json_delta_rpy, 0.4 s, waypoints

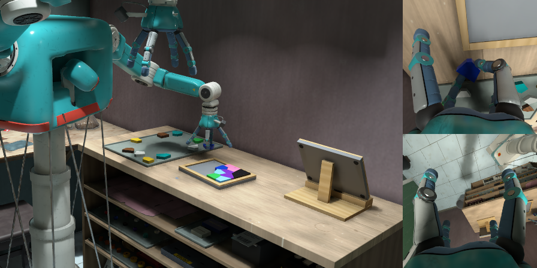R 522 -295 504, 0 0 -100, 0 100 0, 126, tips 0 -73 123, 72 0 123, 0 72 123, -72 0 123. L 346 539 68, 3 2 -100, 18 -98 -1, 28, tips 0 20 123, 83 0 118, 0 -21 123, -85 0 118. Base. Camera 985 -1274 676, -33 90 -28, 93 36 5

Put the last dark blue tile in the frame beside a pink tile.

{"right": {"position": {"x": 0.2, "y": 0.2, "z": 0.1}}, "left": {"position": {"x": 63.3, "y": -53.7, "z": -8.8}, "rotation": {"roll": 1.4, "pitch": 0.1, "yaw": -33.4}, "grip": 0.10, "thumb": {"thumb_x": 0.0, "thumb_y": -3.6, "thumb_z": -1.6}, "index": {"index_x": -0.1, "index_y": 0.0, "index_z": 0.1}, "middle": {"middle_x": 0.0, "middle_y": 7.0, "middle_z": -2.8}, "ring": {"ring_x": -3.7, "ring_y": 0.0, "ring_z": -2.9}}, "base": {"forward": 0.0, "left": 0.1, "turn_left": 0.0}}
